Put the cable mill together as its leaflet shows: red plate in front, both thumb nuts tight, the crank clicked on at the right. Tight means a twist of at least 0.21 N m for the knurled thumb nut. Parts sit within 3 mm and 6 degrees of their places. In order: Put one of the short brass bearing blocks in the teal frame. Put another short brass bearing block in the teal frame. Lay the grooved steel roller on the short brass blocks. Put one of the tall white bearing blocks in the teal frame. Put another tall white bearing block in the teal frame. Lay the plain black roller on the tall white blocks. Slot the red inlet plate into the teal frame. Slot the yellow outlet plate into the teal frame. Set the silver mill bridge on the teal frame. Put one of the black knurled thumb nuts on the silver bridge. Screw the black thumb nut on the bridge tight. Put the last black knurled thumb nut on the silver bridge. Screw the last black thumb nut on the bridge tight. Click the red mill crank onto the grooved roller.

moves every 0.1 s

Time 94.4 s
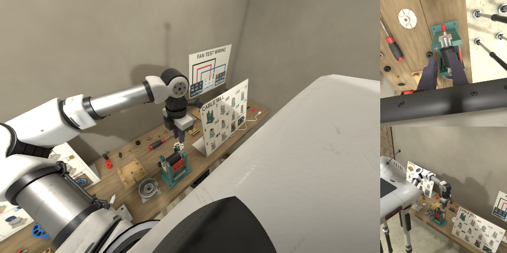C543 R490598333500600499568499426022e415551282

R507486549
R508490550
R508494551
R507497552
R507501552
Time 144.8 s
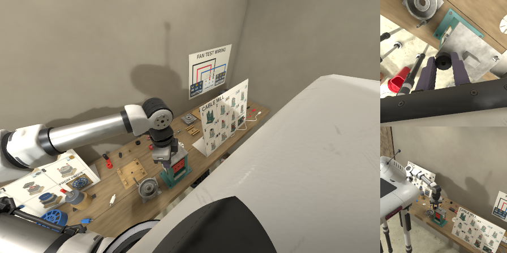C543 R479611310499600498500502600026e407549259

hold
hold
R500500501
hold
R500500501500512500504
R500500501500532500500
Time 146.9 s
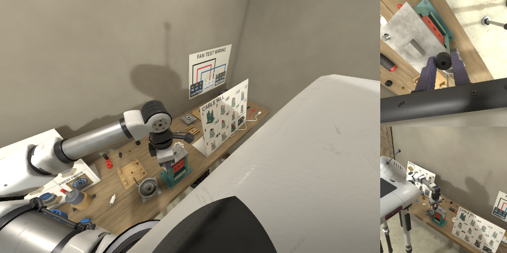C543 R479612310500600500522500402026e404568264

R500501500500553500500
R500501500500553500500e501501501
R500501500500552500500e501500501
R500501500500552500500e501495499
R500501500500553500500e501500501
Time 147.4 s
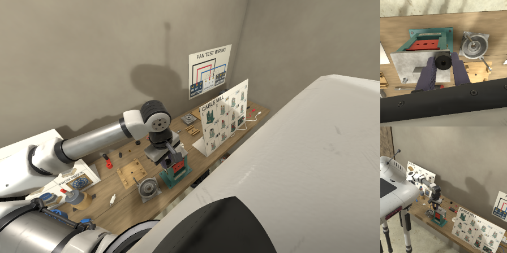C543 R479612310501600500432500427026e404567263

R500501500500552500500e500502501
R500501500500552500500e501501502
R500501500500552500500e501498501
R500501500500553500500e501498501
R500501500500553500500
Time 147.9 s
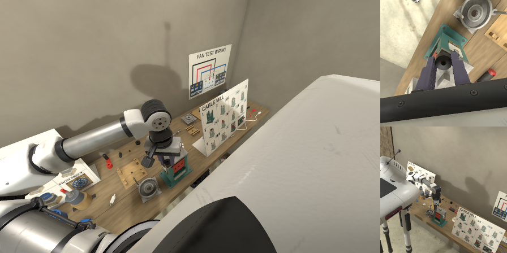C543 R479612310501600499401501514026e404567264

R500501500500552500500
R500501500500541500510
R500501500500522500500
hold
R500501500500501500500
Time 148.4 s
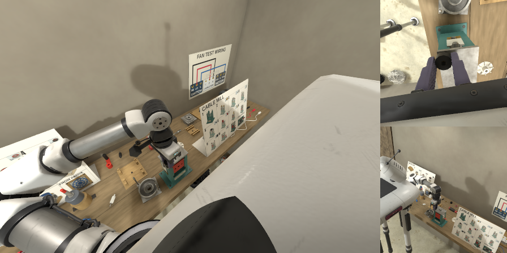C543 R479612310500600498425501567030e404573267

hold
hold
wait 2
R500500500500477500500
R500500500500454500500e499479490
R500500500500445500500
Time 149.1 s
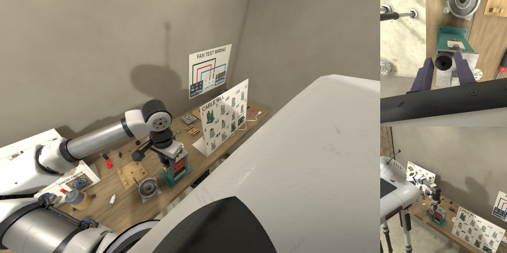C543 R479612310501600498408501539036e404569265

R500500500500445500500
R500500500500445500500
R499500500500445500500e503473488
R499499500500445500500
R500499500500445500500
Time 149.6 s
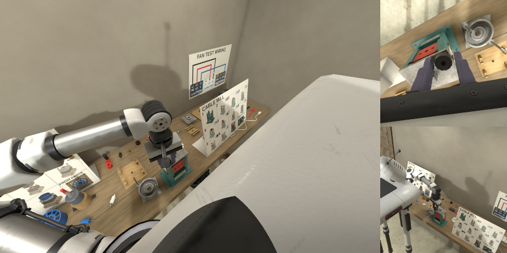C543 R479612310501600499419500442036e405555259

R500500500500444500500
R500500501500444500500e502490496
R500500500501445499500e499503498
R500500500501445499500e500502499
R500500500500445500500e499503501
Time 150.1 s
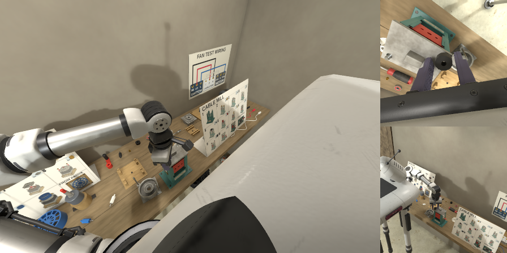C543 R479612310501600500508500400036e407550257

R500500500500445500500e502497501
R500500501500444500500e500499501
R500500500500444500500e501497501
R500500500500445500500e500501502
R500500500500445500500e499503502
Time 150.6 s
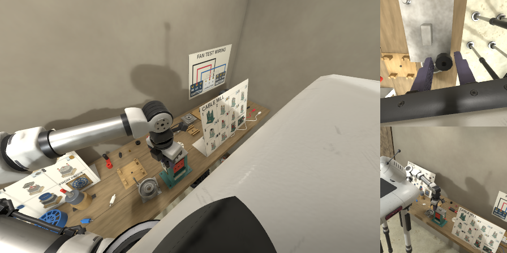C543 R479612310499600500589501455036e407549258

R500500500500445500500e500500501
R500500500500445500500e499503502
R500500500500444500500e500501501
R500500500500444500500e499502501
R500500500500445500500e501497500
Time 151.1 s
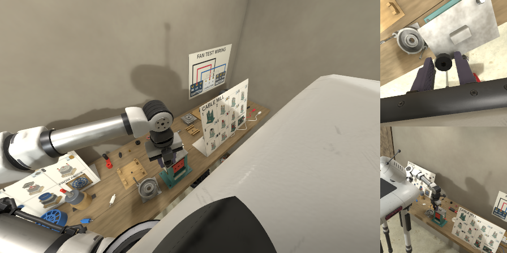C543 R479612310499600499585501553036e407550259

R500500500500445500500e500498500
R500500500500444500500e499502501
R500500500500444500500e500500500
R500500500500445500500
R500500499500449500484
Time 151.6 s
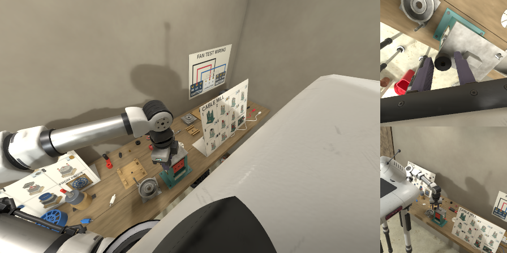C543 R479612310500600499499501600036e408548258

R500500499500467500500e506484494
R500500500500486500500
hold
hold
hold
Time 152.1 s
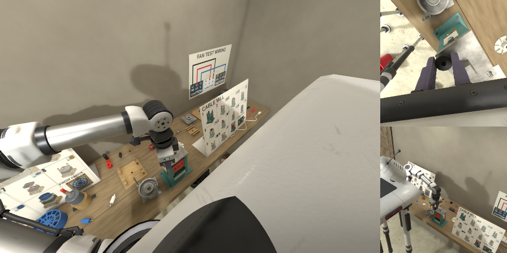C543 R479612310500600499469501595026e409543256

hold
R500500500500523500500
R500500500500545500500e492525509
R500500500500554500500
R501500500500555500500
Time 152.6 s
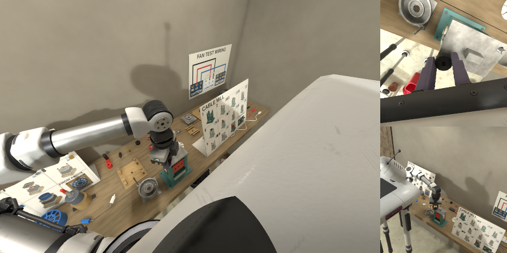C543 R479612310499600499530501595026e407551259

R501500499500555500500e494529511
R501500499500555500500
R500500499499555500500
R500500499499555500500
R500500499500555500500e498516504
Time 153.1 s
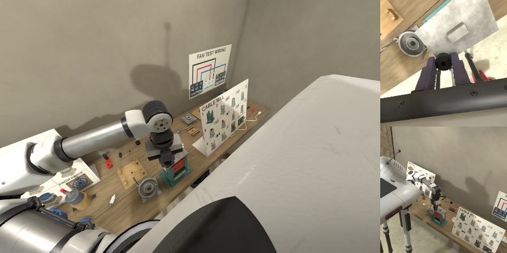C543 R479612310499600500597501524026e404565263

R500500498500555500500e500508502
R500500498500555500500e501499499
R500500498500555500500e500500498
R500500498500556500500e501504501
R499500498500556500500e501503500
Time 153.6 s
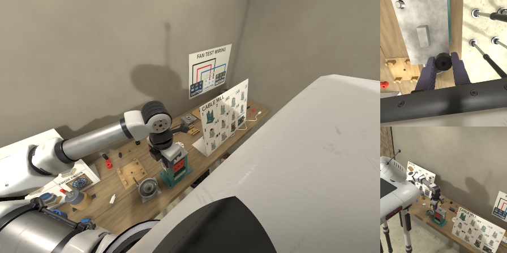C543 R479612310500600500571500430026e404568264

R499500498500555501500e500502500
R499500499500555501500e500496498
R499500499500555500500e501498499
R499500499500555501500e500497499
R499500499500555501500
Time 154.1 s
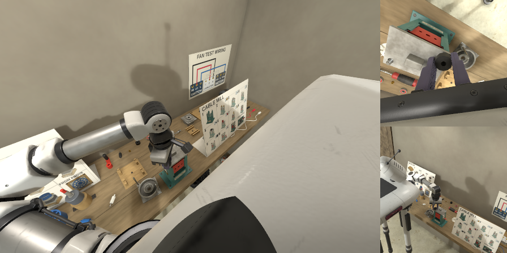C543 R479612310501600500478500402026e404568263

R499500499500555500500e500500499
R499500500500555500500e500499499
R499500500500555500500e500496498
R499500500500555500500e500502501
R499500500500555500500e500496499
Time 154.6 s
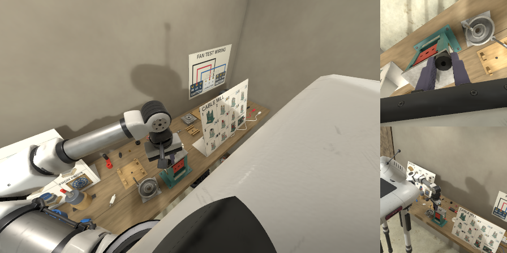C543 R479612310501600499405501468026e404569264

R499500500500555500500e501499501
R499500500500555500500e500497499
R499500500500555500500e501501502
R500500500500552500510
R500500500500534500500
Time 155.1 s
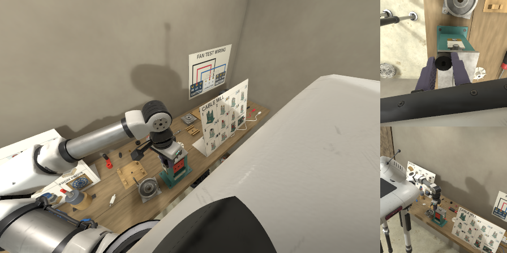C543 R479612310500600498420501559026e404570265

R500500500500514500500
R500500500
hold
hold
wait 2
R500500500500477500500
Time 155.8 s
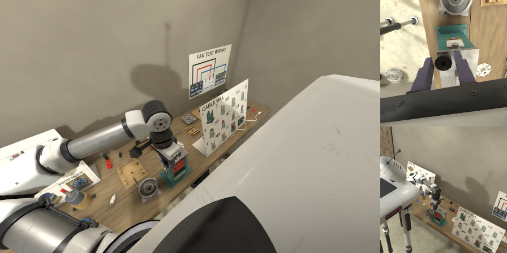C543 R479612310500600498421501561036e404571266

R500500500500455500500
R500500500500446500500
R500500500500446500500e502474489
R500500500500445500500
R500499500500445500500
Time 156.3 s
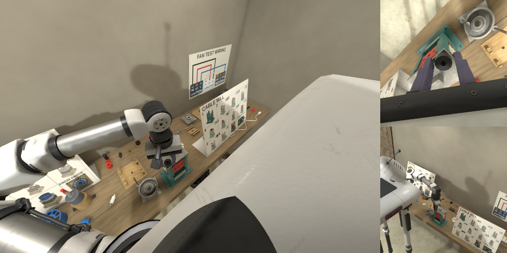C543 R479612310500600499406500467036e405559261

R500499500500446500500
R500500500500446500500
R500500500500445500500e502487493
R500500500501445500500e501496497
R500500500501445499500e500503499
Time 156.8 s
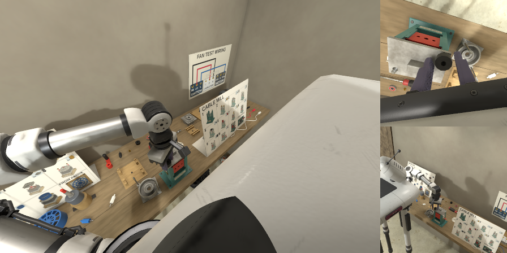C543 R479612310500600500478500402036e407550257

R500500500500446499500e500498497
R500500500500446500500e501498500
R500500500500445500500e500502502
R500500500500445500500e500500501
R500500501500445500500e499502502
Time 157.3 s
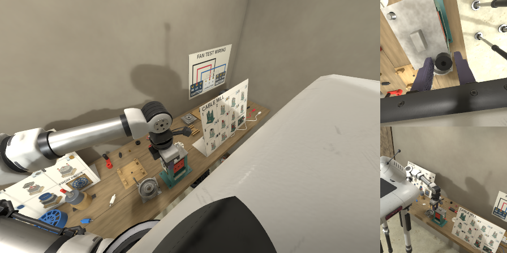C543 R479612310500600500571500430036e407550257

R500500500500445500500e500501501
R500500500500446500500e499502501
R500500500500446500500e501497500
R500500500500445500500e500499501
R500500500500445500500e499503502
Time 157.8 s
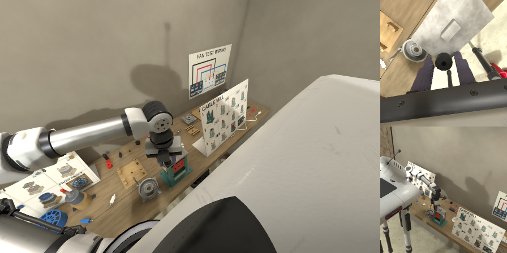C543 R479612310499600500597501523036e407550258

R500500500500446500500e500500501
R500500500500445500500e501499501
R500500500500445500500e501497500
R500500500500445500500e499504502
R500500500500449500484e501498500
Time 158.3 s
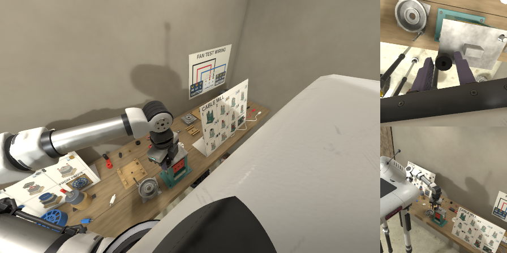C543 R479612310499600499532501595036e407550258

R500500500500467500500
R500500500500486500500
hold
hold
hold
hold
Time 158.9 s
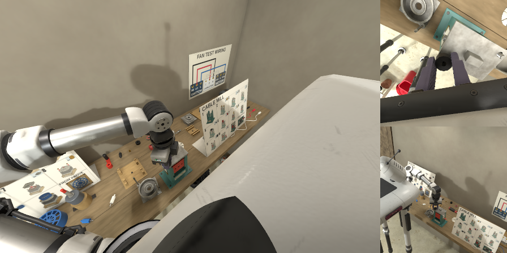C543 R479612310499600499512501599026e408548258

R501500500500523500500
R501500500500546500500e494524509
R501500500500555500500
R501500500500555500500
R501500499500555500500e495528509
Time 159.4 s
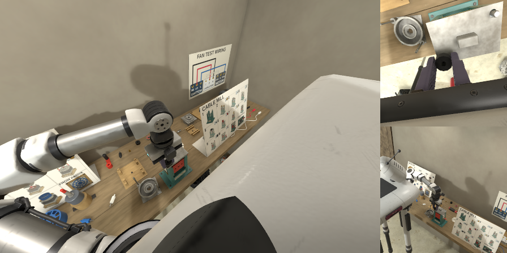C543 R479612310499600500581501558026e405558261

R501500499500556500500
R501500499500556500500
R501500499500556500500e500510504
R501500499500556500500e500506502
R501500498500555500500e501498499
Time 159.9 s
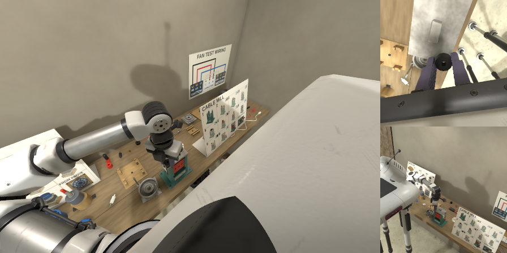C543 R479612310500600500592500461026e404568264

R501500498500555500500
R500500498500556500500e501502500
R500500498500556500500e501501500
R500500498500556501500e500495498
R500500498500556500500e500500499
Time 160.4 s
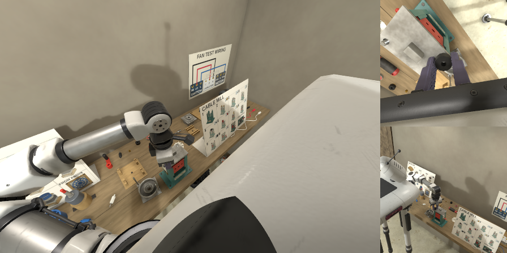C543 R479612310501600500516500401026e404568264

R500500498500556500500e500498498
R499500499500556500500e500500499
R499500499500555500500e500504501
R499500499500555500500e500501500
R499500499500556500500e500501500
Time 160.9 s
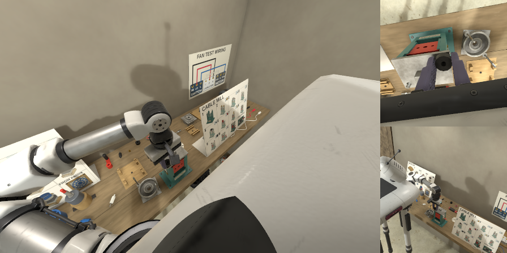C543 R479612310501600499424500435026e404568264

R499500499500556500500e500498499
R499500500500556500500e500499500
R499500500500555500500e500497499
R499500500500555500500
R500500500500555500500
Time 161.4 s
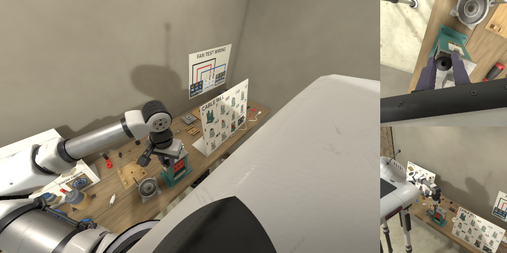C543 R479612310500600498405500531026e404569265

R500500500500552500510e500518508
R500500500500534500500
R500500500500514500500
hold
hold
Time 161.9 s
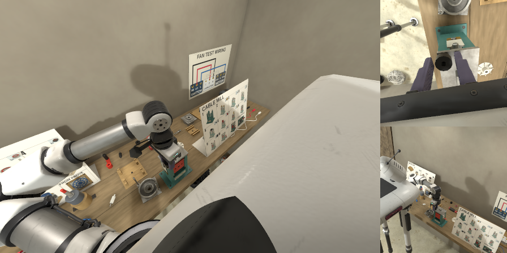C543 R479612310500600499425501566036e404574267

hold
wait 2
R500500500500477500500
R500500500500454500500
R500500500500445500500
R500500500500445500500
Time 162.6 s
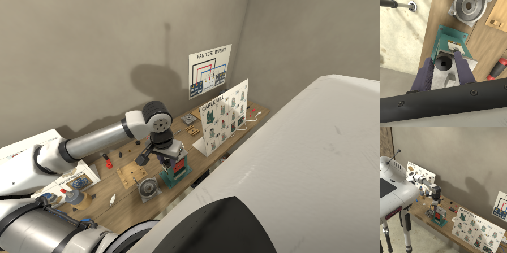C543 R479612310500600499402500519036e404568265

R500500500500445500500
R500500500500445499500
R500499500500444499500e503474487
R500499500500444500500
R500500500500445500500
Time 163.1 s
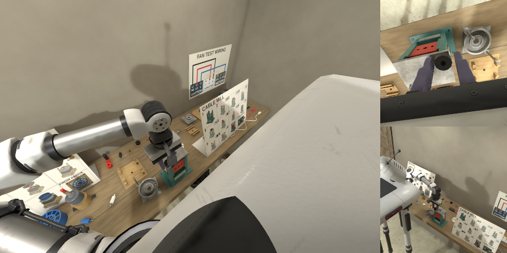C543 R479612310501600499433500426036e406554259

R500500500500445500500e504484493
R500500501500445500500e502491496
R500500501500444500500e499502501
R500500500500444500500e499498498
R500500500500445500500e499500499
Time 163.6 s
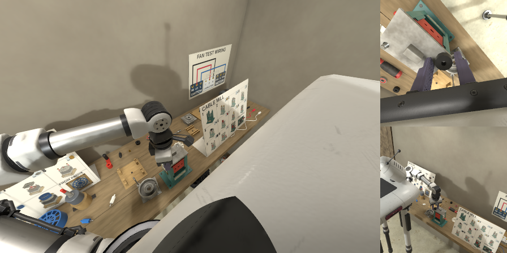C543 R479612310501600500529499404036e407550257

R500500500500445500500e500499499
R500500500500444500500e500501501
R500500500500444500500e499503501
R500500500500445500500e500500500
R500500500500445500500e499503502
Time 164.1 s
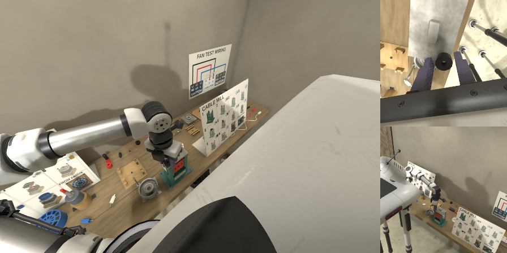C543 R479612310500600500597500475036e407550257

R500500500500444500500e501497500
R501500500500444500500e501499501
R500500500500445500500e502498501
R500500500500445500500e500501502
R500500500500444500500e499503502
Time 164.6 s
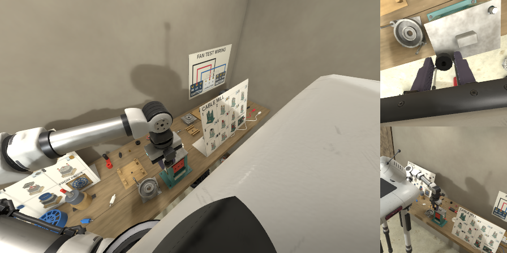C543 R479612310500600500571501570036e407550258

R500500500500444500500e500500500
R500500500500445500500
R500500500500445500500e504488497
R500500500500448500484e502495499
R500500500500466500500
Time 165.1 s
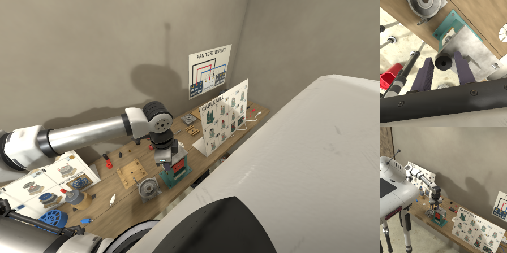C543 R479613310500600499479501598036e408547257

R500500500499486500500
hold
R500500500500500500500
hold
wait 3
R500500500500523500500
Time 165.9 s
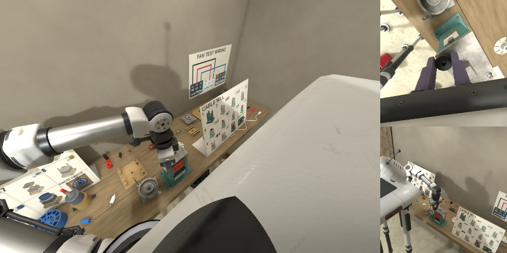C543 R479612310500600499467501594026e408545257

R500500500500545500500e492525508
R500500500500554500500
R500500500500555500500
R500500499500556500500e494529509
R500500499500555500500
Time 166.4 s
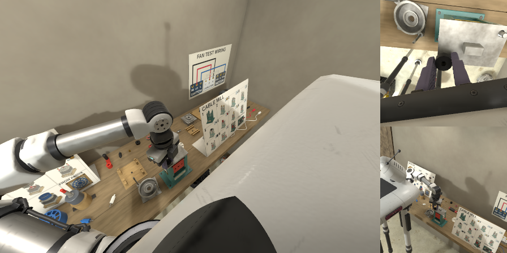C543 R479612310499600499557501582026e405559261

R500500499500555500500
R500500499500555500500
R500500499500556500500e499511503
R500500499500556500500e499507501
R500500499500555500500e500498498
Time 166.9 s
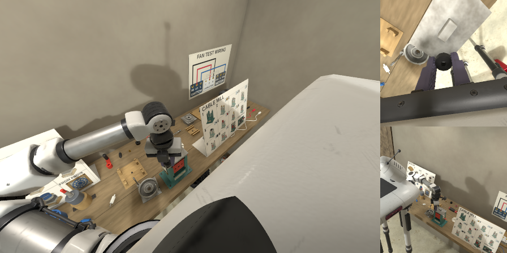C543 R479613310500600500600500494026e404568264

R500500499500555500500
R499500499500555500500e499502498
R499500499500556500500e500499498
R499500499500556500500e500496497
R499500499500555500500e500500499
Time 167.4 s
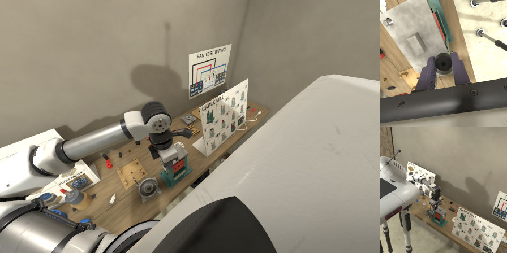C543 R479612310501600500547500412026e403568264

R499500499500555500500e500497498
R499500499500555500500e500499499
R499500500500555500500e500505502
R499500500500556500500e500500500
R499500500501556500500e500500499
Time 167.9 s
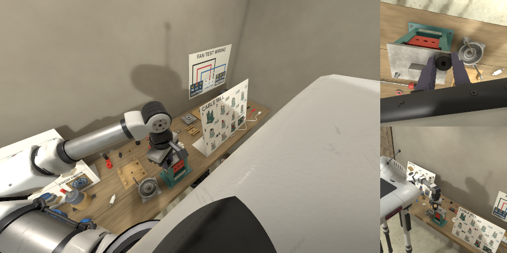C543 R479613310501600499449500414026e404568264

R499500500501555500500e500498498
R499500500500555500500e500499500
R499500500500555500500e500497499
R499500501500555500500
R499500501500556500500e499501500
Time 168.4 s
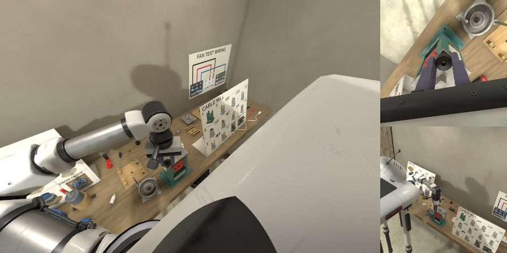C543 R479613310500600499400500498026e404569265

R500500501500556500500e499499500
R500500500500551500510
R500500500500533500500
R500500500500514500500
hold
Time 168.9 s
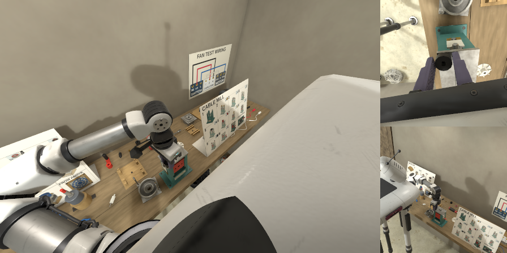C543 R479612310500600499424501564037e404571266

hold
hold
hold
R500500500500479500500
R500500500500458500500
R500500500500449500500
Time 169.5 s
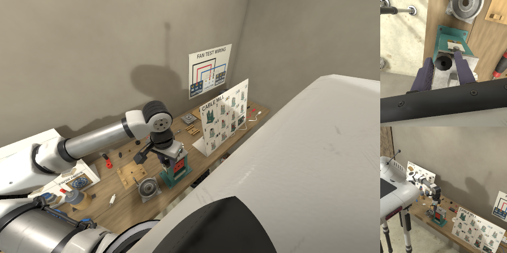C543 R479612310500600499405500530036e404568265

R500500500500448500500
R500500500500449500500
R500500500500449499500e503476489
R500500500500448499500
R499499500500448500500
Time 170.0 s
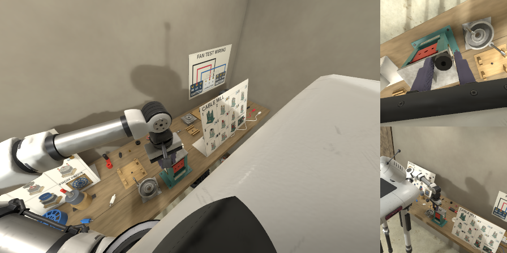C543 R479613310501600499420500439036e405556260

R500499500500449500500
R500500501500449500500e503489496
R500500500500449500500e500498498
R500500500500449500500e498504500
R500500500500448500500e500500500
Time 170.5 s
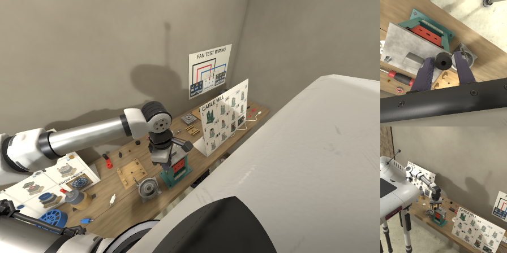C543 R479613310501600499503499400036e407550257

R501500500500448500500e499501500
R500500500500449500500e500498499
R500500500500449500500e500501501
R500500500500448500500e501497499
R500500500500448500500e500500500
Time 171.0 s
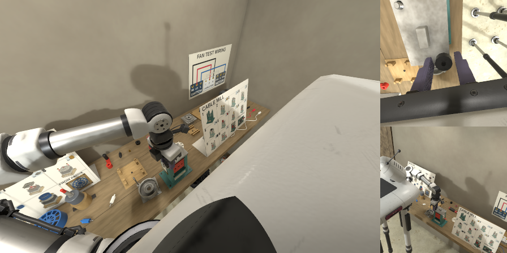C543 R479613310500600500583500445036e407550257

R500500500500449500500e499504502
R500500500500449500500e499502501
R500500500500448500500e500501501
R500500500500452500484e500499500
R500500501500469500500
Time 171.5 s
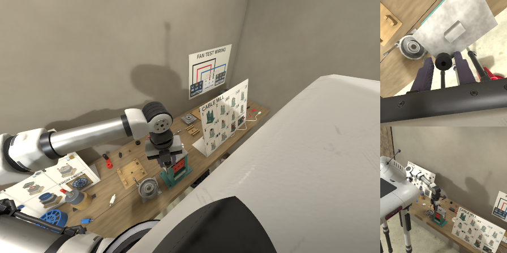C543 R479613310500600500595500531036e407551258

R500500500500487500500
hold
R500500500
hold
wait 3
R500500500500520500500
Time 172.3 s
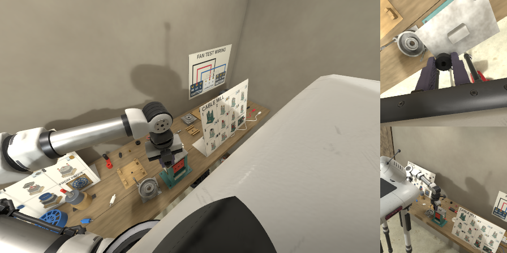C543 R479613310500600500593500536026e407549258

R501500500500541500500e494523508
R501500500500549500500
R501500499500550500500
R501500499500550500500
R501500499500550500500
